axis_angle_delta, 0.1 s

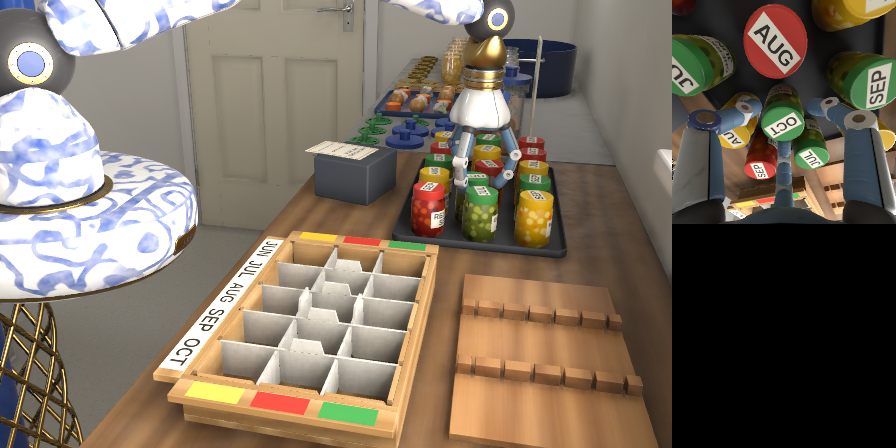R 584 352 75, 0 0 -100, 63 -78 0, 58, tips 0 -37 147, 32 19 146, -32 19 147. Base. Camera 611 -691 427, -22 89 -39, 97 24 0

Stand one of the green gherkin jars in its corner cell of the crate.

position: 0.0 0.0 -0.2; rotation: 0.59 -0.81 0.02 0.1; thumb: 0.0 0.0 0.0; index: 0.0 0.0 0.0; middle: 0.0 -0.1 -0.1
base: 0.0 0.0 0.0
